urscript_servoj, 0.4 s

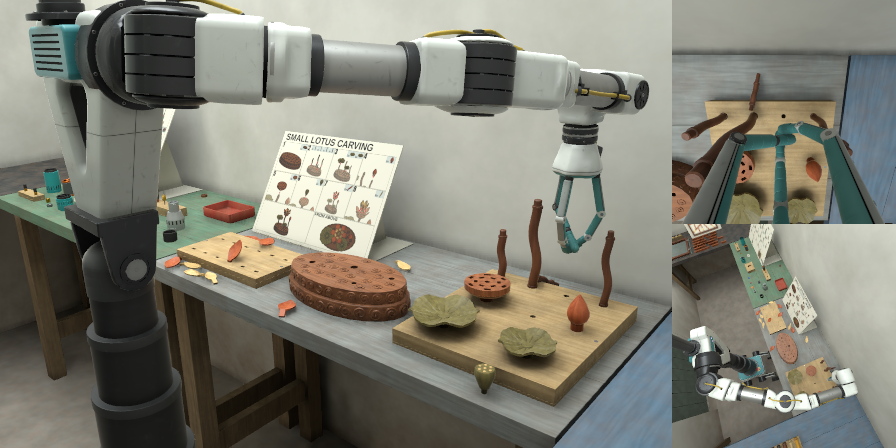R joints 84 34 -94 32 -87 81 -66, 715 -376 128, 0 0 -100, -43 -90 0, 5, tips 0 14 191, 3 -6 198, -4 -5 198. Torso joints 389. Base. Camera -327 -885 543, 63 71 -31, 74 -67 -4
servoj([1.4745, 0.5993, -1.6456, 0.5658, -1.5128, 1.4114, -1.1603])
rq_move(247)
set_thumb([0.000, 0.014, 0.191])
set_index([0.003, -0.006, 0.198])
set_middle([-0.004, -0.005, 0.198])
set_torso([0.389])
set_base([0.000, 0.000, 0.0000])

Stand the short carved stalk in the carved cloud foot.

servoj([1.4846, 0.6033, -1.6460, 0.5755, -1.5140, 1.4209, -1.1545])
rq_move(221)
set_thumb([0.000, -0.017, 0.199])
set_index([0.019, 0.009, 0.199])
set_middle([-0.020, 0.011, 0.199])
